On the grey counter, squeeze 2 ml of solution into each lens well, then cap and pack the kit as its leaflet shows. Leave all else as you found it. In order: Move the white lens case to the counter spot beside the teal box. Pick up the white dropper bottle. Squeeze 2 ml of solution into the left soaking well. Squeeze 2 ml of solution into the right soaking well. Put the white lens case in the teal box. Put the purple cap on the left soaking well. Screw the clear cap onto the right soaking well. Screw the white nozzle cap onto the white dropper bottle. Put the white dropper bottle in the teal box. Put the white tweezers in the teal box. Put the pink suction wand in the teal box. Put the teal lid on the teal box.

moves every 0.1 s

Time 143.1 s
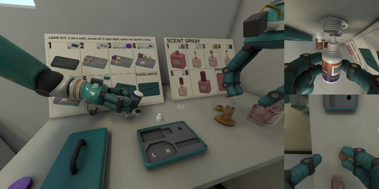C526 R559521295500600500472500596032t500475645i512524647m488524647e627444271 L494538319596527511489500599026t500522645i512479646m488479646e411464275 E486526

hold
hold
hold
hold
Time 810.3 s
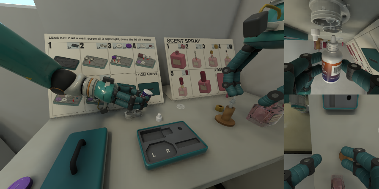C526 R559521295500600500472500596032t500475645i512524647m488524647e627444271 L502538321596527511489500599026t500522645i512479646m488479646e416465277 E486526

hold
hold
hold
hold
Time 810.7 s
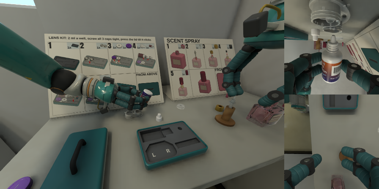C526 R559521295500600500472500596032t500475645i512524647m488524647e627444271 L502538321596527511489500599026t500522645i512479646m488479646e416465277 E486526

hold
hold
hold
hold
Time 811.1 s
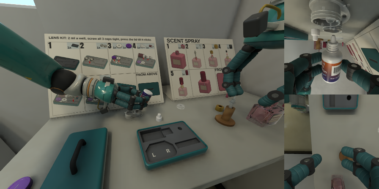C526 R559521295500600500472500596032t500475645i512524647m488524647e627444271 L502538321596527511489500599026t500522645i512479646m488479646e416465277 E486526

hold
hold
hold
hold
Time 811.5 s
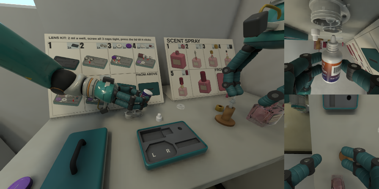C526 R559521295500600500472500596032t500475645i512524647m488524647e627444271 L502538321596527511489500599026t500522645i512479646m488479646e416465277 E486526

hold
hold
hold
hold
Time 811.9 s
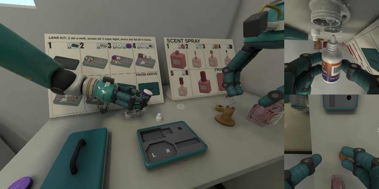C526 R559521295500600500472500596032t500475645i512524647m488524647e627444271 L502538321596527511489500599026t500522645i512479646m488479646e416465277 E486526

hold
hold
hold
hold
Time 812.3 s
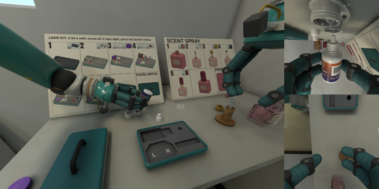C526 R559521295500600500472500596032t500475645i512524647m488524647e627444271 L502538321596527511489500599026t500522645i512479646m488479646e416465277 E486526

hold
hold
hold
hold
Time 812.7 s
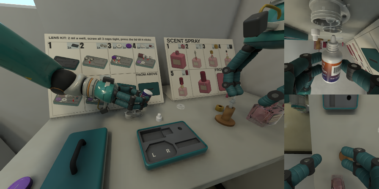C526 R559521295500600500472500596032t500475645i512524647m488524647e627444271 L502538321596527511489500599026t500522645i512479646m488479646e416465277 E486526

hold
hold
hold
hold
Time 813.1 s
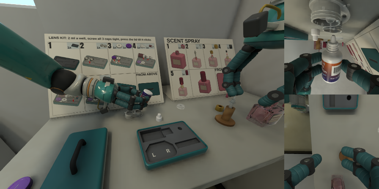C526 R559521295500600500472500596032t500475645i512524647m488524647e627444271 L502538321596527511489500599026t500522645i512479646m488479646e416465277 E486526

hold
hold
hold
hold
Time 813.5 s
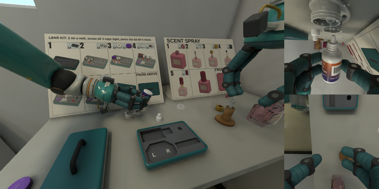C526 R559521295500600500472500596032t500475645i512524647m488524647e627444271 L502538321596527511489500599026t500522645i512479646m488479646e416465277 E486526

hold
hold
hold
hold
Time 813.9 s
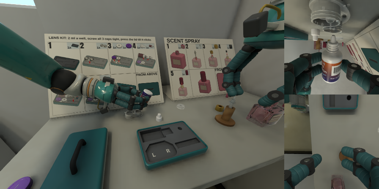C526 R559521295500600500472500596032t500475645i512524647m488524647e627444271 L502538321596527511489500599026t500522645i512479646m488479646e416465277 E486526

hold
hold
hold
hold
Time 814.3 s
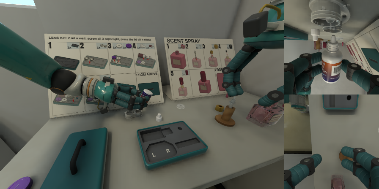C526 R559521295500600500472500596032t500475645i512524647m488524647e627444271 L502538321596527511489500599026t500522645i512479646m488479646e416465277 E486526

hold
hold
hold
hold
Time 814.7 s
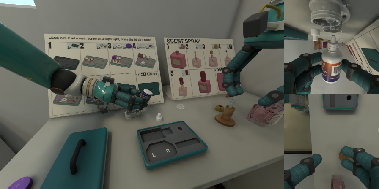C526 R559521295500600500472500596032t500475645i512524647m488524647e627444271 L502538321596527511489500599026t500522645i512479646m488479646e416465277 E486526

hold
hold
hold
hold
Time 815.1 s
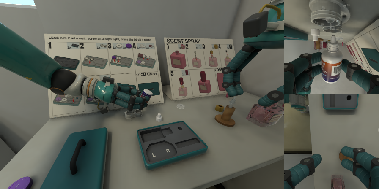C526 R559521295500600500472500596032t500475645i512524647m488524647e627444271 L502538321596527511489500599026t500522645i512479646m488479646e416465277 E486526

hold
hold
hold
hold
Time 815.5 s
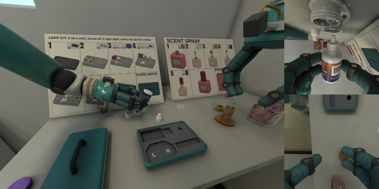C526 R559521295500600500472500596032t500475645i512524647m488524647e627444271 L502538321596527511489500599026t500522645i512479646m488479646e416465277 E486526

hold
hold
hold
hold
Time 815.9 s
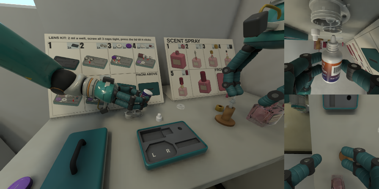C526 R559521295500600500472500596032t500475645i512524647m488524647e627444271 L502538321596527511489500599026t500522645i512479646m488479646e416465277 E486526

hold
hold
hold
hold
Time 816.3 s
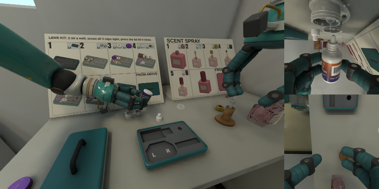C526 R559521295500600500472500596032t500475645i512524647m488524647e627444271 L502538321596527511489500599026t500522645i512479646m488479646e416465277 E486526

hold
hold
hold
hold
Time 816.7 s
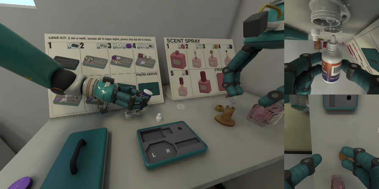C526 R559521295500600500472500596032t500475645i512524647m488524647e627444271 L502538321596527511489500599026t500522645i512479646m488479646e416465277 E486526

hold
hold
hold
hold
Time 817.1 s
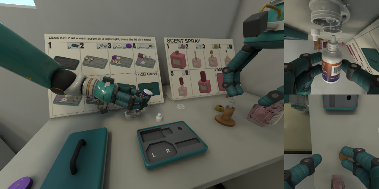C526 R559521295500600500472500596032t500475645i512524647m488524647e627444271 L502538321596527511489500599026t500522645i512479646m488479646e416465277 E486526

hold
hold
hold
hold
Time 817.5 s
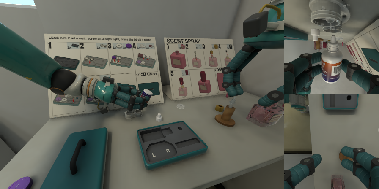C526 R559521295500600500472500596032t500475645i512524647m488524647e627444271 L502538321596527511489500599026t500522645i512479646m488479646e416465277 E486526

hold
hold
hold
hold
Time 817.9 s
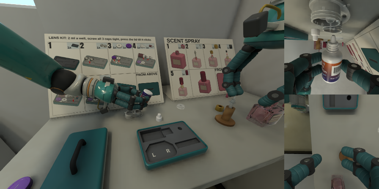C526 R559521295500600500472500596032t500475645i512524647m488524647e627444271 L502538321596527511489500599026t500522645i512479646m488479646e416465277 E486526

hold
hold
hold
hold
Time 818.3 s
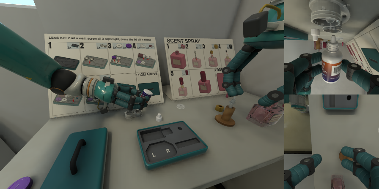C526 R559521295500600500472500596032t500475645i512524647m488524647e627444271 L502538321596527511489500599026t500522645i512479646m488479646e416465277 E486526

hold
hold
hold
hold
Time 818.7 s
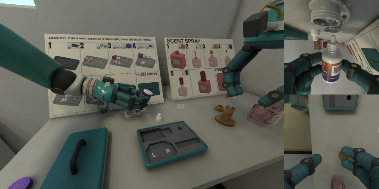C526 R559521295500600500472500596032t500475645i512524647m488524647e627444271 L502538321596527511489500599026t500522645i512479646m488479646e416465277 E486526

hold
hold
Lm500511496
hold
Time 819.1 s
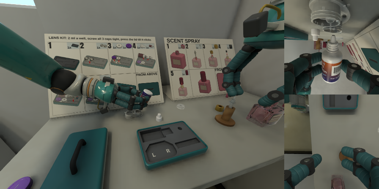C526 R559521295500600500472500596032t500475645i512524647m488524647e627444271 L502538321596527511489500599026t500522645i512479646m488479646e416465277 E486526

hold
hold
hold
hold
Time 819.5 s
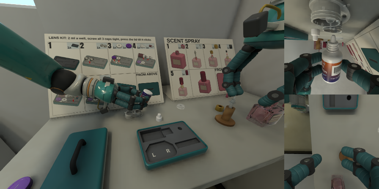C526 R559521295500600500472500596032t500475645i512524647m488524647e627444271 L502538321596527511489500599026t500522645i512479646m488479646e416465277 E486526

hold
hold
hold
hold
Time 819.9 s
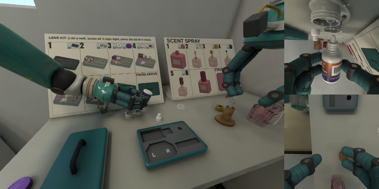C526 R559521295500600500472500596032t500475645i512524647m488524647e627444271 L502538321596527511489500599026t500522645i512479646m488479646e416465277 E486526

hold
hold
hold
hold
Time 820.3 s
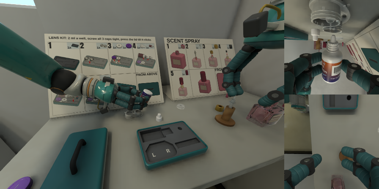C526 R559521295500600500472500596032t500475645i512524647m488524647e627444271 L502538321596527511489500599026t500522645i512479646m488479646e416465277 E486526

hold
hold
hold
hold
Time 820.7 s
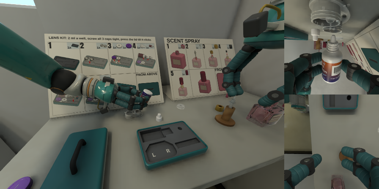C526 R559521295500600500472500596032t500475645i512524647m488524647e627444271 L502538321596527511489500599026t500522645i512479646m488479646e416465277 E486526

hold
hold
hold
hold
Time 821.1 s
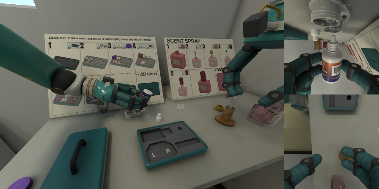C526 R559521295500600500472500596032t500475645i512524647m488524647e627444271 L502538321596527511489500599026t500522645i512479646m488479646e416465277 E486526

hold
hold
hold
hold
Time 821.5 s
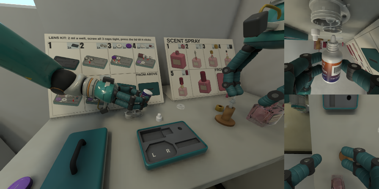C526 R559521295500600500472500596032t500475645i512524647m488524647e627444271 L502538321596527511489500599026t500522645i512479646m488479646e416465277 E486526

hold
hold
hold
hold
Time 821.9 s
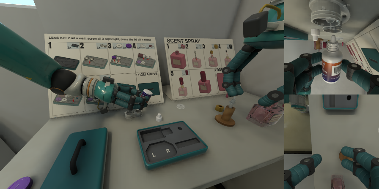C526 R559521295500600500472500596032t500475645i512524647m488524647e627444271 L502538321596527511489500599026t500522645i512479646m488479646e416465277 E486526

hold
hold
hold
hold
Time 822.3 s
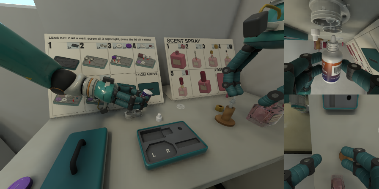C526 R559521295500600500472500596032t500475645i512524647m488524647e627444271 L502538321596527511489500599026t500522645i512479646m488479646e416465277 E486526

hold
hold
hold
hold
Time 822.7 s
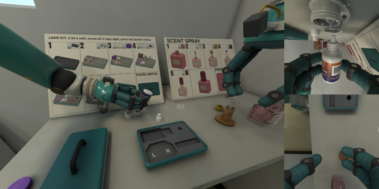C526 R559521295500600500472500596032t500475645i512524647m488524647e627444271 L502538321596527511489500599026t500522645i512479646m488479646e416465277 E486526

hold
hold
hold
hold
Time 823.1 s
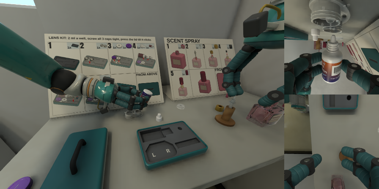C526 R559521295500600500472500596032t500475645i512524647m488524647e627444271 L502538321596527511489500599026t500522645i512479646m488479646e416465277 E486526

hold
hold
hold
hold
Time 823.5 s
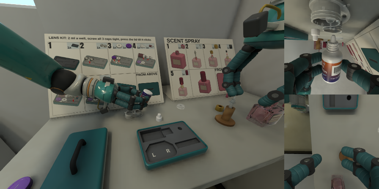C526 R559521295500600500472500596032t500475645i512524647m488524647e627444271 L502538321596527511489500599026t500522645i512479646m488479646e416465277 E486526

hold
hold
hold
hold
